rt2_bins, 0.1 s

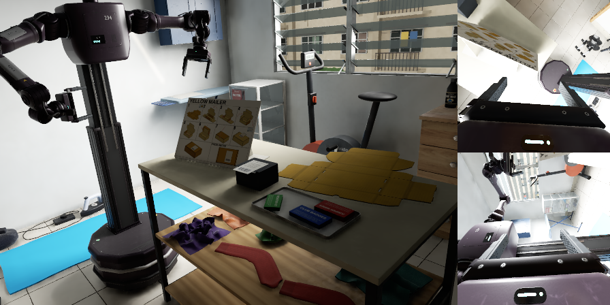R 307 -211 1121, -34 94 0, -1 0 -100, 110. L 418 298 1170, 9 -42 -91, -86 -48 14, 110. Base. Camera 1819 -721 1337, -72 61 -32, 67 74 -9

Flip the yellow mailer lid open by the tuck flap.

0 128 128 128 128 128 128 0 128 128 128 128 128 128 0 124 150 122
